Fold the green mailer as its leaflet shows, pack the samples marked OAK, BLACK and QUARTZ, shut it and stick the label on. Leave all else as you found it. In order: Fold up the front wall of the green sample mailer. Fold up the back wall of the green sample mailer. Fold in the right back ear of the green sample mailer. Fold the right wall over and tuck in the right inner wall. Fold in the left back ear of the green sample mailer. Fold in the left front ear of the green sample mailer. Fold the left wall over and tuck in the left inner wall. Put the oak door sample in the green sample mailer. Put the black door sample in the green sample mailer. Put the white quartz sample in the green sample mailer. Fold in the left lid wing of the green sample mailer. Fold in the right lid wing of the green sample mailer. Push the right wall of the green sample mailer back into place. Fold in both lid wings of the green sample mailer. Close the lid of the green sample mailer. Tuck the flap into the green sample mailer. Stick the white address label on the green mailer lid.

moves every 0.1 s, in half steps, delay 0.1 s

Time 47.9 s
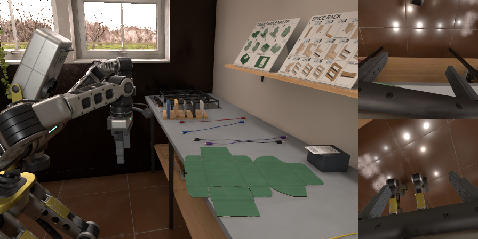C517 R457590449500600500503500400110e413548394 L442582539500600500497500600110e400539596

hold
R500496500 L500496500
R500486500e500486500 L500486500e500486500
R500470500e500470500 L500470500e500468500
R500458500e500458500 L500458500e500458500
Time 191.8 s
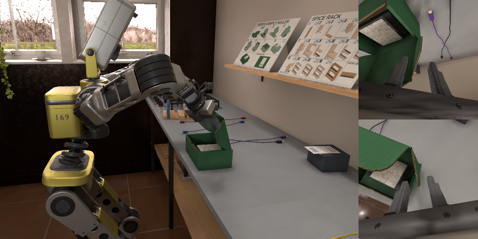C517 R536582497554575537572481433034e487521409 L523582563564576485544480588034e442542626

R528540520 L531540493
R523532516499500499488 L527534492501500501488
R512518508 L515518495
R503506503501500499484 L506504500500500500484
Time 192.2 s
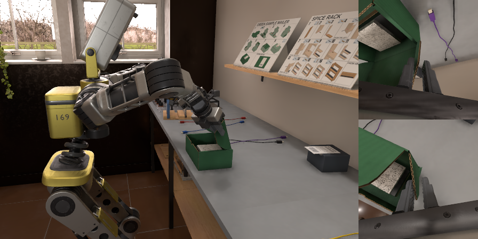C517 R542590500553576537574480435016e492524414 L530590562563577485547479586016e447545625

hold
R500498500501506501500 L500498500499494499500e501494499
R496496507507528507500 L500496492492468503500e521488487
R493496516510552512500 L499494483483444506500
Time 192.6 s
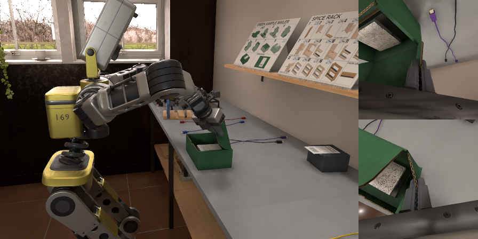C517 R542590501554576537571483432002e493525414 L530590561563576485543481588002e447545624

R494494521512562514500e522480562 L502494477480432506500
R495496523513566512500e522480570 L505494474482430505500
R496496524514566508500e521484574 L505496472483428501500
R494500521514560502500e516490573 L502500474486434495500
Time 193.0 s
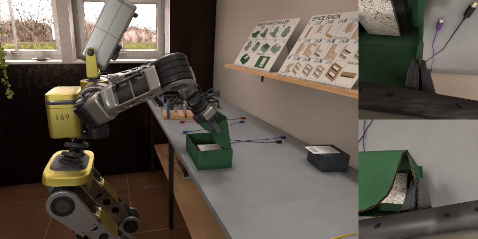C517 R541589505559579518533497406002e497522426 L530590556561579506494496600002e458543616

R483512512512536484500 L490510482494460478500
R472524501506516464500 L476524488509484464500
R470534494503502456500 L471532492516498460500e512522490
R474538495502498458500 L474536495516500460500e517526485
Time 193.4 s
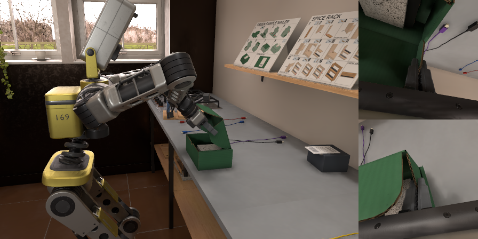C517 R537592507575565513513505401002e500522435 L528592553574565517473505596003e464545611

R479540494503498459500 L479540496514500461500
R480540495503500462500e532572541 L481538496512500464500
R486528498502500477500e522560521 L486528498508500480500
L493514499503498497500
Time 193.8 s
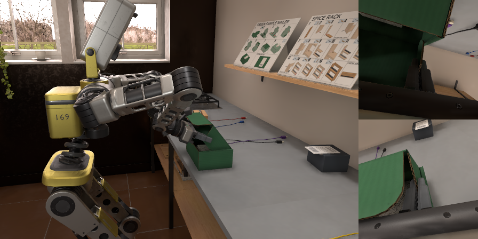C517 R533599506592536517517504402002e505532444 L523599552591536520477504597002e467553609

hold
hold
L497508500500498506520
hold
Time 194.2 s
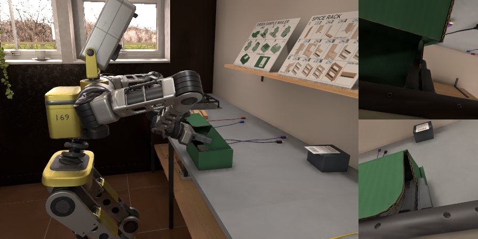C517 R533599506592535517517504402002e506535444 L523599552591535521477504597008e468554608

L499506499
hold
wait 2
L496502499
L474490498503502506500
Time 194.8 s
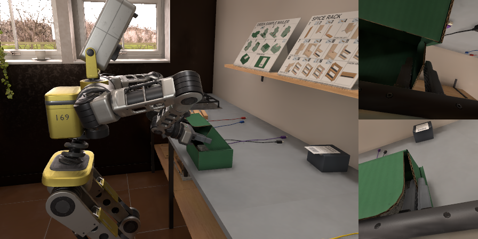C517 R533599506592535517517504402002e506535445 L523600552591537521476504597022e468555608

L456476503506508511504
L463466531516524526500
L482462557528538540510e388416587
L499466554537550543500e385418567
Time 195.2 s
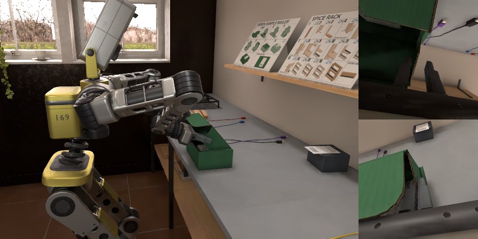C517 R533599506592535517517504402002e506535445 L516595555588544516484496599026e461549615

L510470536542556540506
L518470519545562534500
L524472504549566530500e477442492
L527474495550568528506e501430473
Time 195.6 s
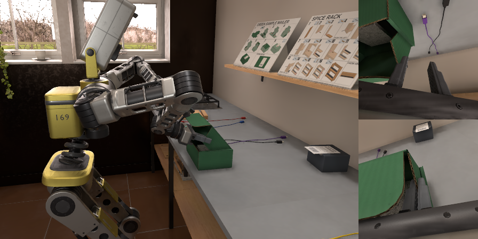C517 R533599506592536517517504401002e506535445 L518587563575566499529468590038e441534625

L525476494552568527500e512432464
L525476496550568525506
L527480495552572524500
L531482491553578525506
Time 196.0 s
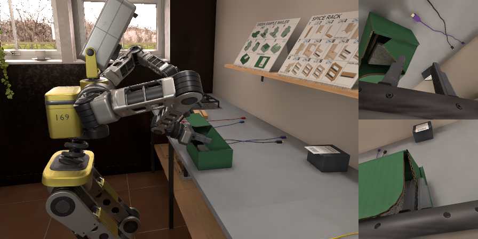C517 R533599506592536517517504401002e506535445 L524581563558581493573451547050e444521618

L536498479552584521500
L544514465549590515505e568502446
L551526457546592513500e573512440
L554530454543594513505e574522435
